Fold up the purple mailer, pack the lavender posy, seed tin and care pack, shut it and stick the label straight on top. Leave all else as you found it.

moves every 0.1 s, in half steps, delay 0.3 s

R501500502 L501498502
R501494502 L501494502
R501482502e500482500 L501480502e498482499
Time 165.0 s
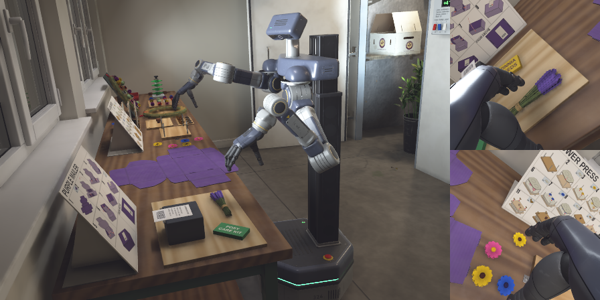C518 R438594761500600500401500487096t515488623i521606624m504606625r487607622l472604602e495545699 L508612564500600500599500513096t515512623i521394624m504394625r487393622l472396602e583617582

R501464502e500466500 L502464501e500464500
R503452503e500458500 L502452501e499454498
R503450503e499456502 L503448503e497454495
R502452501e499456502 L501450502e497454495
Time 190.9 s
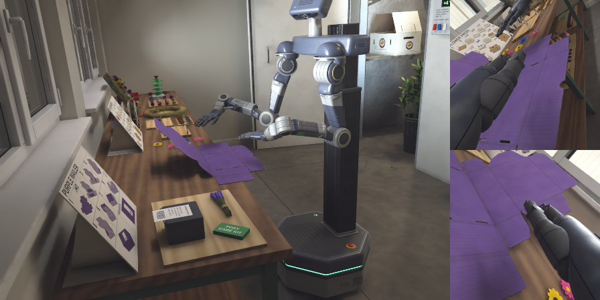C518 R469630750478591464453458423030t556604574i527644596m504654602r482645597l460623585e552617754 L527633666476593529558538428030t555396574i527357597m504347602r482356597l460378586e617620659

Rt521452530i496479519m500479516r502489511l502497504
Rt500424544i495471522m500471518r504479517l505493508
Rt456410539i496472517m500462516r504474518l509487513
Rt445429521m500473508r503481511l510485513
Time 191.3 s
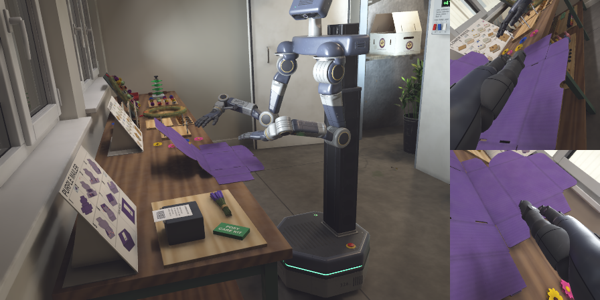C518 R469631750478591463453458423039t572586586i525634607m504646609r483642601l460622586e552617754 L527633666476593529558538428030t555396574i527357597m504347602r482356597l460378586e617620659

Rt458458505r502483507l507490508
Rt481481497m500495501r501488504l503494504
Rt490493498
Rr500497501
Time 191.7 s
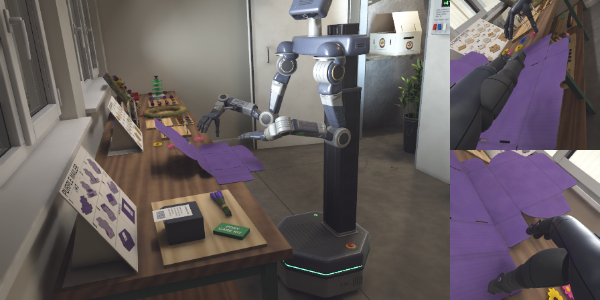C518 R469631750478591463453458423094t530499626i521607623m504609625r487617618l470608600e552617754 L527633666476593529558538428030t555396574i527357597m504347602r482356597l460378586e617620659

Lt503502501i500501502
Lt519518511i498509510m500506506r501502503
Rt499500500 Lt522547530i496522520m500521516r502511511l502503503
Lt500575545i495532523m500531520r503519516l506508509
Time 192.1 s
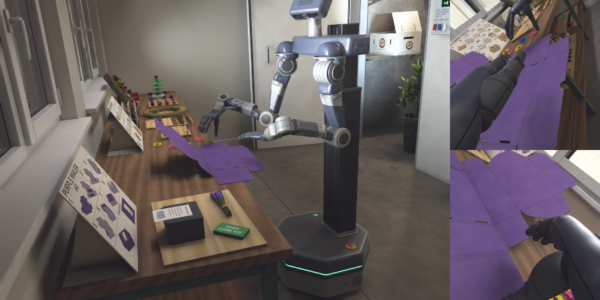C518 R469631750478591463453458423096t516488623i521606624m504607625r488607621l472602604e552617754 L527633666476593529558538428030t555396574i527357597m504347602r482356597l460378586e617620659

Lt457590540i497523515m500536515r504532520l510516515
Lt445571522i498517508m500526508l509514513
Lm500515503r502518508
Lt477519497l502504503
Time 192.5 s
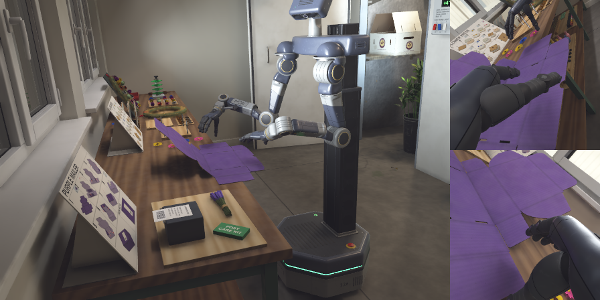C518 R469631750478591463453458423096t515488623i521606624m504607625r488607621l473602604e552617754 L527633666476593529558538428071t563469619i522386621m504378622r485376614l466385594e617620659

Lt489508498
Ll501501501
hold
R517496490498496501500t500508502i500487502m500491500r500491500l500492504 L481500503494504498500l501500500
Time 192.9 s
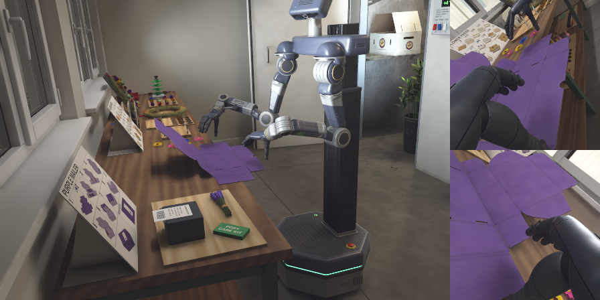C518 R469631750478591463453458423096t515488623i521606624m504607625r488607621l473602604e552617754 L527633666476593529558538428096t518511624i521394624m504393625r487393622l471395602e617620659

R542494474495488503500t500512502i500483502m500488500r500488500l500489505 L442502509488514492500
R560496465495482503500t500511501i500485501m500488500r500488500l500489504 L415504514482520489500
R563496459493482502500t500511500i500490500m500488500r500488500l500489502 L408506516480522490500
R565494460491482502500t500509500i500490500m500488500r500488500l500488501 L408506516480522490500
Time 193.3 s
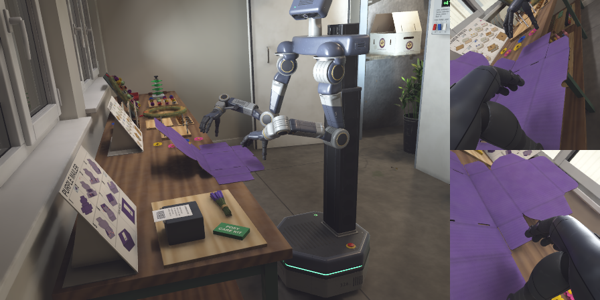C518 R472630749479590462455456422094t515492624i521599625m504602625r488602622l472597606e553617754 L524633666478594527557535425096t515512623i521394624m504393625r487393622l472396602e615621657

R567496462491482504500t500510500i500489500m500488500r500488500l500494500 L409504514478522490500
R565498462491484504500t500510500i500491500m500488500r500489500l500495500 L410504517478522490500
R565500460491486504500t500509500m500495500r500495500l500498500 L410506517480522490500
R565504460491488504500t500498500i500499500m500499500r500496500 L424516512483518493500
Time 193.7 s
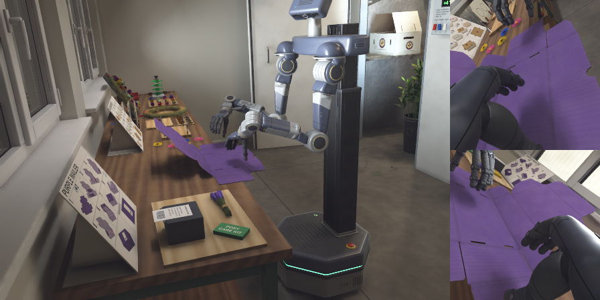C518 R486629740482587455467451419064t515506625i521583626m504586625r488586622l472582609e562620752 L503635669491598515545518412096t515512623i521394624m504393625r487393622l472396602e590619645

R565508462489492503500t500507499i500495499m500497499 L450532507488512497500
R567510462486496504500t500502500i500500499m500498500 L476544504494506498500
R565512460484498504500t500505500i500501500 L493548502
R563516461484498504500t500501500 L500538500
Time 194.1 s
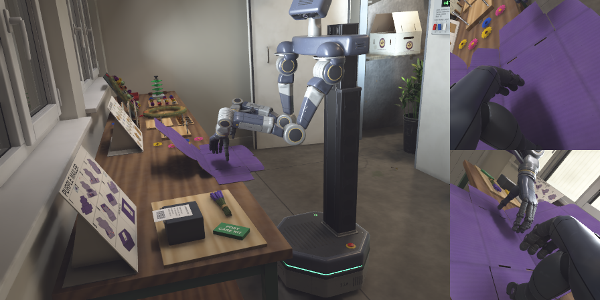C518 R502630730485583446477444420050t515513625i521576626m504578625r488577622l472579609e580621751 L485639672500600501531501405096t515512623i521394624m504393625r487393622l472396602e563607640

R563520461484500504500
R558526462484502504500 L504518499
R551530465484502504500 Lm498500501
R538536467484500504500 Lm498500502
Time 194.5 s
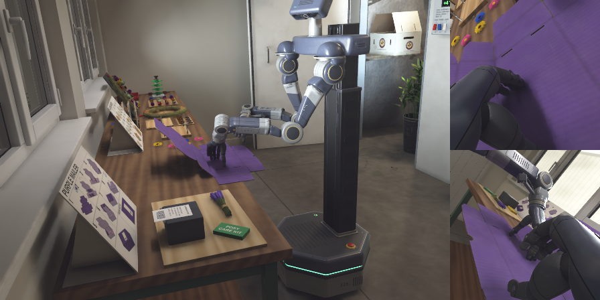C518 R514632722483576438480436426045t515517625i521577625m504577625r488577622l472579609e594619752 L483645672499600501530502405096t515512623i521394624m505393624r487393622l472396602e563607641

R523544471484500504500
R506546472484500504500
R493542473487500503500
R483530472493500502500 Lm497500501
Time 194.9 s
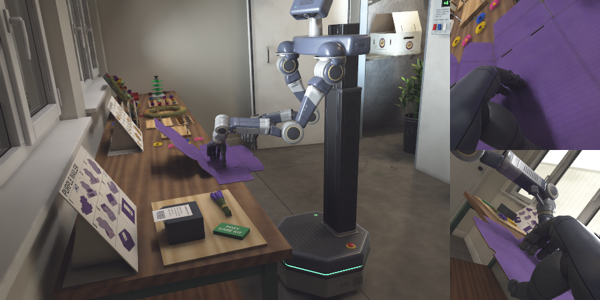C518 R524640714480568429481427435045t515517625i521577626m504577625r488577622l472579609e608615753 L483645672498600502530502405096t515513623i521394624m505394625r487393622l472396602e563607641

R473514470498500501500
R472486474502502501500
R476454483507504498500
R478436488514506496500 Lm497499502
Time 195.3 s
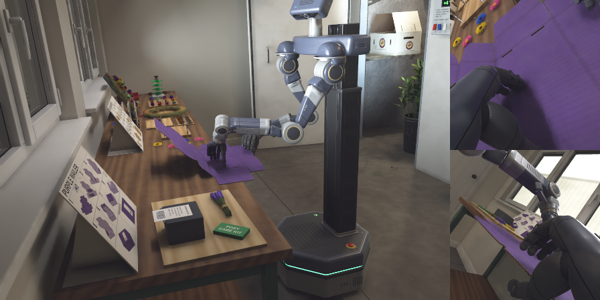C518 R522647707478562424483421441045t515517625i521577626m504577625r488577622l472579609e606615753 L483645672498600502530503405096t515513623i521394624m505394625r487393622l472396602e563607641

R472434490519512493500 Lt500499500m497499502
R466440488523518492500t498504500
R462450487524522490500t498506500
R460460489522526489500t498508500 Lm500500501
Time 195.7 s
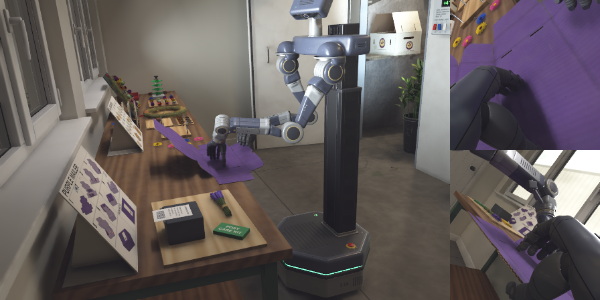C518 R517638704477568430479426436049t516513625i521577626m504577625r488577622l472579609e605616754 L483644672498600502530503405096t515513623i521394624m503394625r487393622l472396602e563607641

R457470492519530491500t498509499 Lt500499500m501500501
R455480491519530491500
R454484493517528490500t497509499 Lt500499500m502501501
R455490496516530488500t497509499 Lt500499500
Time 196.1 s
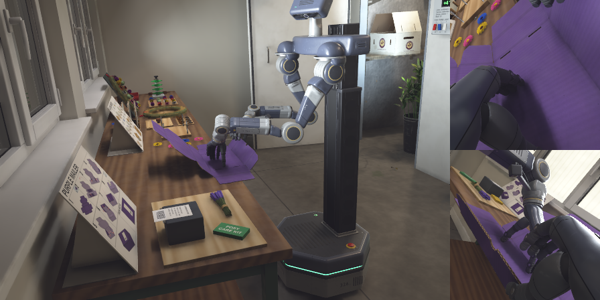C518 R507629702471581449458442430049t516513625i521577626m504577625r488577622l472579609e604616756 L483644672498600502531503405096t515511623i521394624m501392626r487393622l472396602e563607641

R457496496516530488500t497509499 Lt500498500m503502501
R455504498516530488500t496509499 Lt500497501m503503501
R452510499514530487500 Lt500497500m504504501
R454516500512530487500
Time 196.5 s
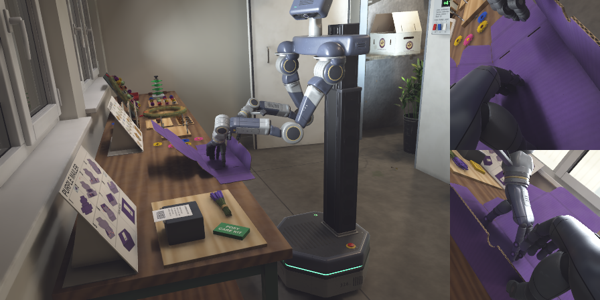C518 R498627701470589465441454434046t517516625i521577626m504577625r488577622l472579609e598618756 L482645672498600502531503405096t515511623i521394624m501392625r487393622l472396602e563607641

R456522500512528487500 Lm505505501
R483514510509518490500t495504499
R530494525505504495500 Lm505506501
R562492540501496498500t496502499 Lm504507502
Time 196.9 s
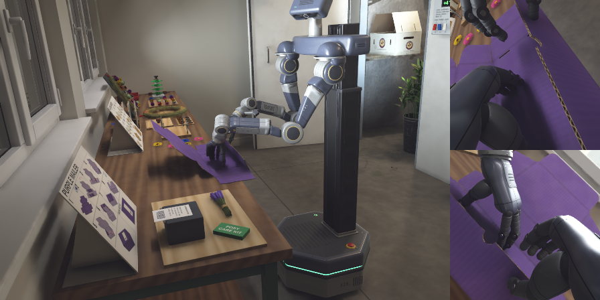C518 R487630701474595482421468447042t516520624i521577626m504577625r488577622l472579609e584621756 L482645672498600501531502405096t516510622i521394624m502391625r487393622l472396602e563607641

R564506553500496500500t497500499
R551520564t498499500 Lt499498501m503508502
R530528573501500498500t500498500
R512530576501504496500t502497501 Lm503508502
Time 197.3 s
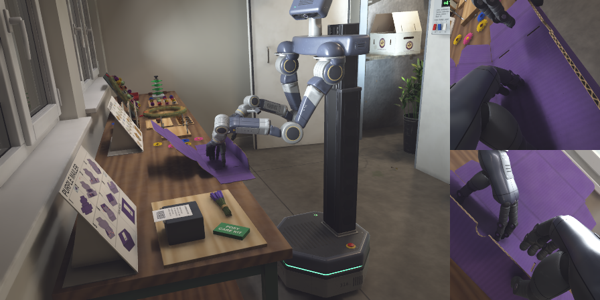C518 R495629707475595483420470448040t513522624i521577626m504577625r488577622l472579609e591620756 L482645672498600501531502405096t516510622i521394624m504391624r487393622l472396602e563607641

R497530578504506493500t503497501 Lm503508502
R492522560t503497501 Lm503508502
R496510528 Lm502509502
R500502506502500499500
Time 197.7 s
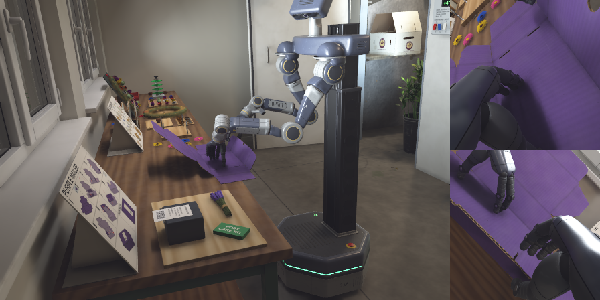C518 R500635725477596485419472449043t513519624i521577626m504577625r488577622l472579609e605616755 L482645672498600501531502405096t516511623i521394624m505392625r487393622l472396602e563607641

Lt498497500
hold
hold
Lm501509503
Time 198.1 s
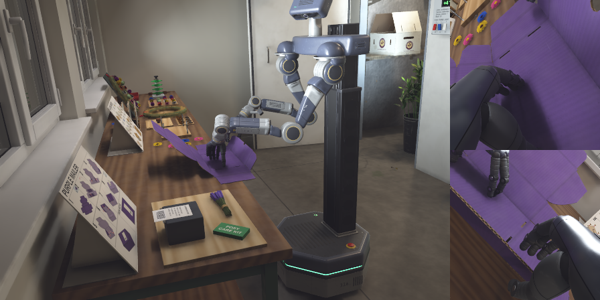C518 R499636729478597486418474449045t515517625i521577626m504577625r488577622l472579609e604616754 L482645672498600502531502405096t516511623i521394624m505393625r487393622l472396602e563607641

Lm501510503
hold
hold
Lm500510502
Lt499498501
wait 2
Lm500509502
hold
Lt500498500
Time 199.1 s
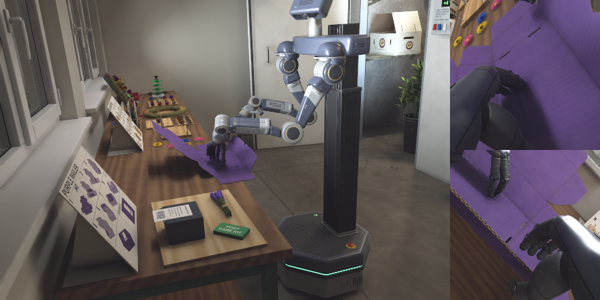C518 R499636729478597486418474449045t515517625i521577626m504577625r488577622l472579609e604616755 L483644673498600502531503405096t515510623i521394624m505394625r487393622l472396602e563607641

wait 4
Lt501498501
hold
Lm500508502
hold
hold
Lm499508502
hold
hold
hold
Lm500507502
hold
hold
Lt501498500
hold
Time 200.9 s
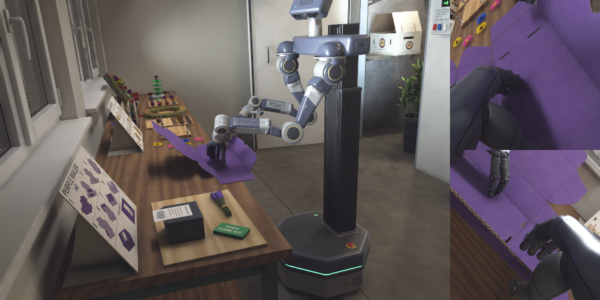C518 R499636729478597486418474449045t515517625i521577626m504577625r488577622l472579609e604616755 L483644673498600502530503405096t515510623i521394624m504394625r487393622l472396602e563607641

Lt502498500
hold
hold
hold
Lm499507501
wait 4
R496498499 Lm500506502
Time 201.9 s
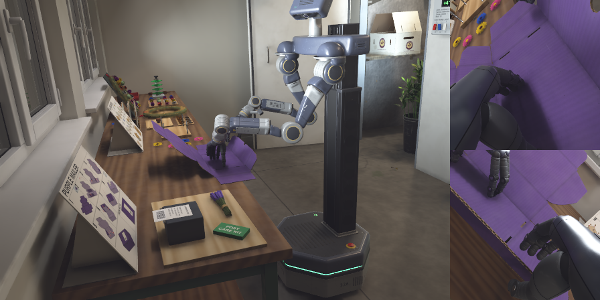C518 R499636729478597486418474449045t515517625i521577626m504577625r488577622l472579609e604616755 L483644673498600502530502405096t515510622i521394624m504394625r487393622l472396602e563607641

R468496504504496495500
R439490502505492491500
R434476484504494493500
R445468460
R464468436
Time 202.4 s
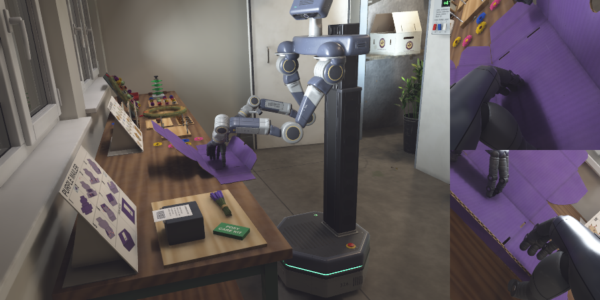C518 R495636729481597487418477447045t515517625i521577626m504577625r488577622l472579609e593620754 L483644672498600502530502405096t515510622i521394624m504394625r487393622l472396602e563607641

R484476423
R507490423501500498500t501503499 Lt500498500
R524504428504500495500
R534516439507500490500 Lt500498501m499505503
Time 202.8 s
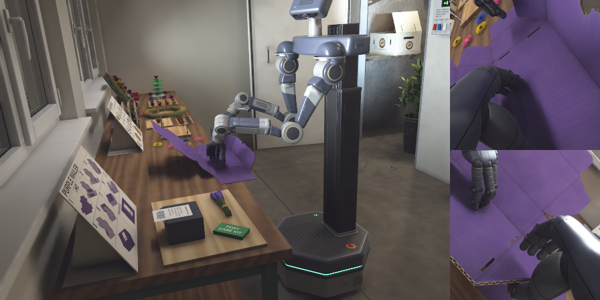C518 R485631721483598489419480445047t514515625i521577626m504577625r488577622l472579609e580621754 L483645672498600502530502405096t516510622i521394624m504394625r487393622l472396602e563607641

R530518461510500486500
R497494510500500500500
R464468556490500514500 Lm500505502
R456460583491502510500
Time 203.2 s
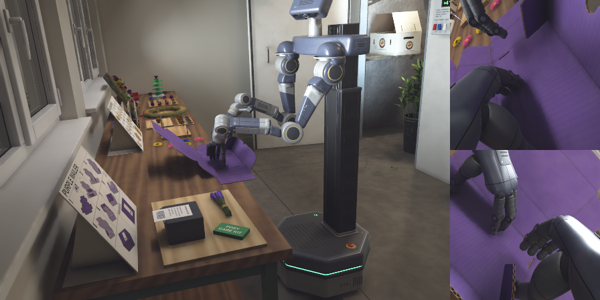C518 R489631706488599492418485444044t514518624i521577626m504577625r488577622l472579609e577621754 L483644672498600502530502405096t516510622i521394624m504394625r487393622l472396602e563607641

R456460590496506501500 Lm500505501
R446470581499514487500t500499501
R434480567500522477500
R418488548501526475500
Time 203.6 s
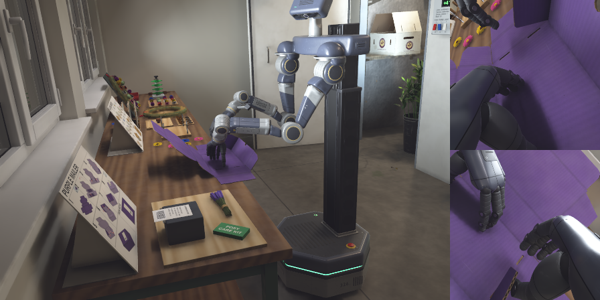C518 R484626715484598489418481445044t515518624i521577626m504577625r488577622l472579609e575621753 L483644672498600502530503405096t515509623i521394624m504394626r487393622l472396602e563607641

R408496532500524479500 Lm500504501
R403508506500518484500
R401520483499512489500
R406530472498510491500
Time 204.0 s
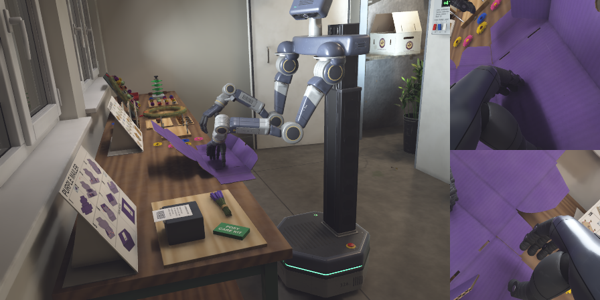C518 R470621729496599490410492458045t515517625i521577626m504577625r488577622l472579609e556618751 L483644673498600502530503405096t516510623i521394624m504394626r487393622l472396602e563607641

R418540473498508493500
R452562480500506494500
R491574489503502497500
R535546495507496504500
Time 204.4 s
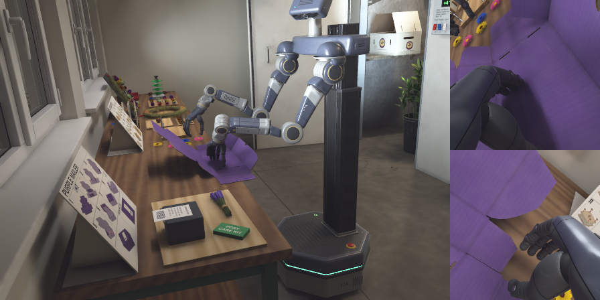C518 R449625728507599488405503468045t515517625i521577626m504577625r488577622l472579609e537610749 L483644673498600502530502405096t516510623i521394624m504394625r487393622l472396602e563607641

R568506500511492513500 Lm500503501
R582478498513486520500
R582470490511480520500 Lt500498500
R566468471507472512500i501498500 Lm500503502
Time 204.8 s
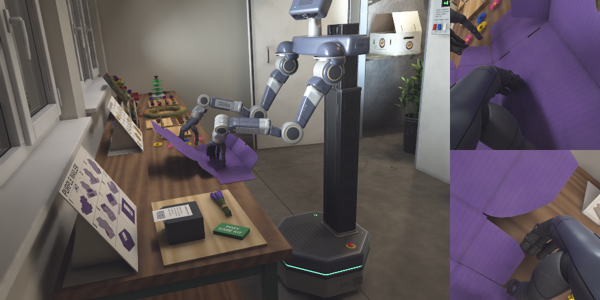C518 R445637726509599490405506469045t515517625i521577626m504577625r488577622l472579609e537610749 L483644673498600502530502405096t516510623i521394624m504394625r487393622l472396602e563607641

R544468452503466503500i501498500
R525480434500466500500 Lt500498501
R511496424498470501500
R503512428493478509500
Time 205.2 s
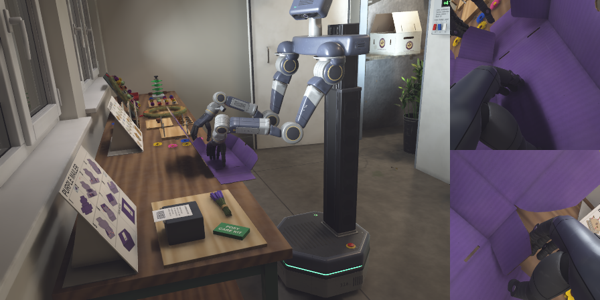C518 R461631724496600498410496456045t515517625i520577626m504577625r488577622l472579609e552617750 L483644672498600501531502405096t515509623i521394624m504394625r487393622l472396602e563607641

R499520446488486513500
R501504498495490505500
R503480551505492495500
R499472577506492493500 Lt500499499
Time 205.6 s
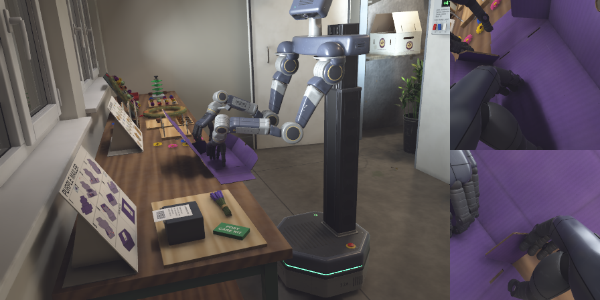C518 R464631707493600494423491437044t515517625i521575625m504577625r488577622l472579609e552617749 L483644672498600502531502405096t516509623i521394624m504394625r487393622l472396602e563607641

R498480582504490495500
R506492583498486501500i500501500 Lt500498500
R517502581490484507500 Lt500499500
R525508582486482513500
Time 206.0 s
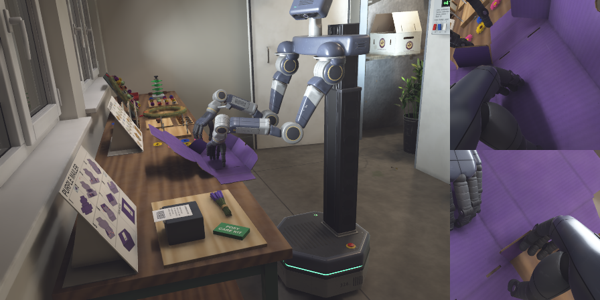C518 R465628715494600495427492432044t515517625i521575626m504577625r488577622l472579609e550616750 L483644672498600502531502405096t515509623i521394624m504394625r487393622l472396602e563607641

R525508575486484515500
R514506546492490508500
R504502514498496501500
R500500500
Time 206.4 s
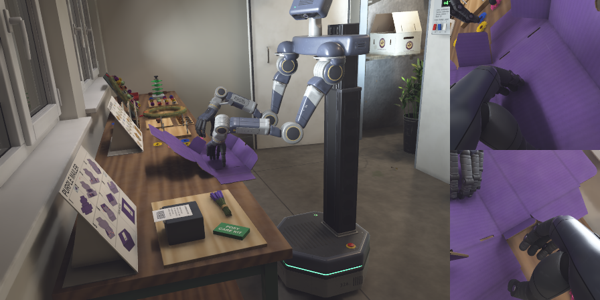C518 R468627733490599488436484425044t515517625i521576626m504577625r488577622l472579609e553617755 L483644672498600502531502405096t516510622i521394624m504394625r487393622l472396602e563607641

Lm500503501
hold
hold
hold
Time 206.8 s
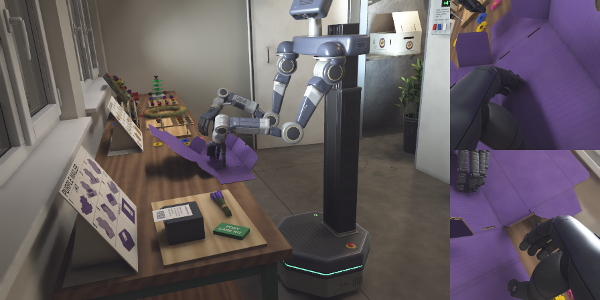C518 R469628739487598483440479423044t515517625i521576626m504577625r488577622l472579609e555618756 L483644672498600502531502405096t515510622i521394624m504394625r487393622l472396602e563607641

R499502498 Lt500498501
hold
hold
hold
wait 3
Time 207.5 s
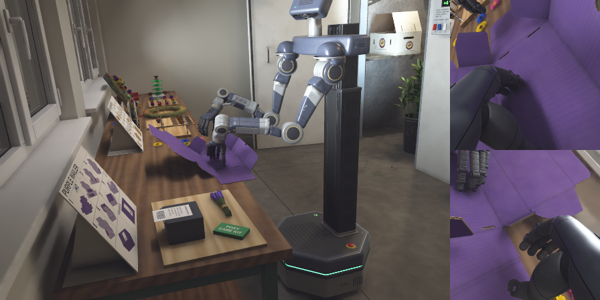C518 R469628739487598483440479423044t515517625i521576626m504577625r488577622l472579609e555618756 L483644672498600502531502405096t515509623i521394624m504394625r487393622l472396602e563607641

R505490476502488499500t500495500i500505500m500504500r500505500l500504500 L507478498t500488503i500510501m500507501r500505500l500503502
R509478453507476498500t500487500i500513500m500513500r500513500l500510500 L507438498t500481502i500517501m500513500r500512500l500509505
R511472445507472498500t500479500i500520500m500520500r500519500l500516497 L502408499t500485501i500515501
R513470446506474500500t500476499i500521500m500524500r500523500l500518494 L509404498500498500500t500491499i500513500m500511499r500511500l501509504
R513472446506474500500t500482498i500514499m500518499r500515500l500515493 L521414493502490501500t499493499i500513500m500512500r500511500l501510503
R513474446507472498500i500508499r500509500 L531430486502482501500t499491500i500511500m500512500r500511500l500510502
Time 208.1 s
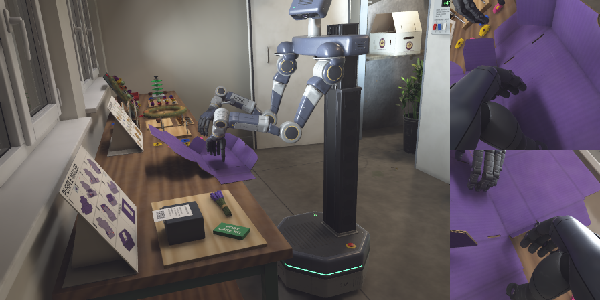C518 R470625731491598485451483414069t515505625i521589626m504589626r488589622l472590609e550617755 L483633672500600500531500405071t516493625i521410625m504405625r487404622l472403606e561605640

R511474445507474498500i500504499r500504499 L543452481503476503500t500496500i500505500m500512500r500511500l500512501
R511474445507474498500 L550470479505472504500t500497500i500503500m500505500r500506500l500505500
R511472447507474498500 L552486477505470504500t500498500m500504500r500505500l500505500
R511474447507472498500r500501500 L554492478505470504500t500494500i500504500m500501500r500504500
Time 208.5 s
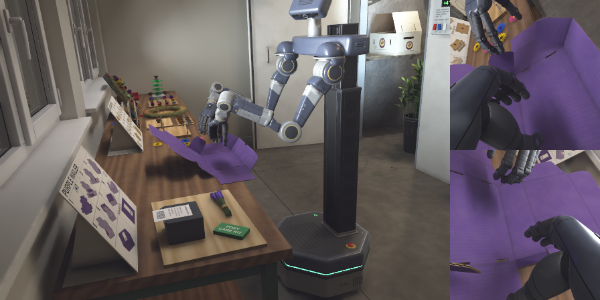C518 R473619719494599489470488405096t515488623i521605625m504606625r488605622l473602603e543613754 L489618670498600502542503409049t515485625i521422625m504419625r487417622l472416609e563607639

R511474445506472500500 L555496476503470503500t501481496i500511498m500505499
R511476445506474500500 L555498476503470503500t500497500i500502500m500501500
R511488445507474498500 L553498475505468504500t500505500i500496500
R511502447507474498500 L552496477505468504500i500493501
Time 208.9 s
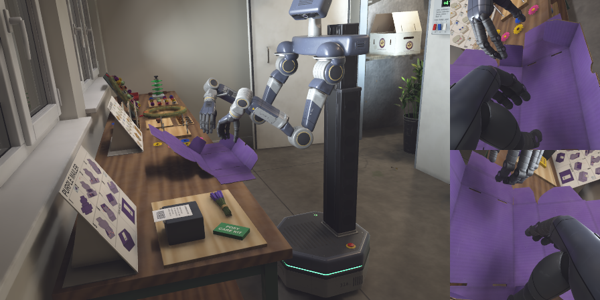C518 R474614708498600493488493401096t515488623i521606624m504607625r487607621l473602603e537609752 L499615665494600505560507420042t515481624i521425625m504423625r487422622l472421609e573613640

R510522457504478499500 L552496477505470504500
R509540467502484499500 L554498478503470505500
R506560479502490499500 L552502479503470505500
R505574491 L545506479505470504500
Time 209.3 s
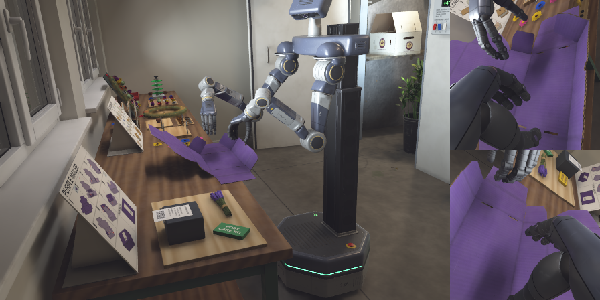C518 R476613697500600499507499400096t515487623i521606624m504607625r487607621l473602603e530604747 L510615660490599506577512437043t515482624i521424625m504424625r487423622l472421609e587619644

R502580499499498502500 L534518481505470504500
R502580501 L524532482503470505500
R502570501 L507554483502468507500
R502558501 L490572485502468509500
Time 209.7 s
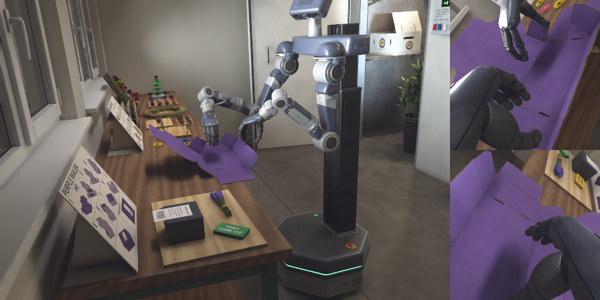C518 R478627693501600500514500401096t515487623i521606624m504607625r487607621l473602603e532606746 L521616655485599507589517457044t515483624i521424625m504424625r487423622l472421609e603621650

R500552500 L481582486502470509500
R500548500 L480582488502474509500
R502530501 L487552494500484506500
Rm499500502 L496518499
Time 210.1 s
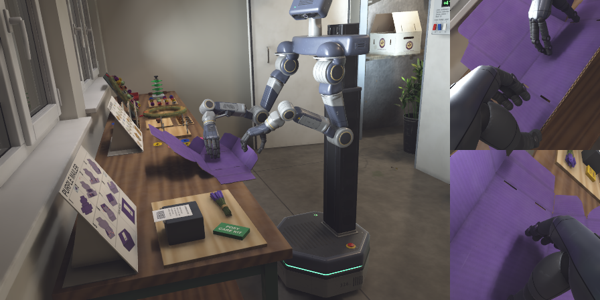C518 R477643693500600500514500401096t515487623i521606624m504607625r487607621l473602603e538610747 L520631650477597504596523483044t515483624i521424625m504424625r487423622l472421609e624619660

Rm499500502
hold
Rt501501500m498500502
hold
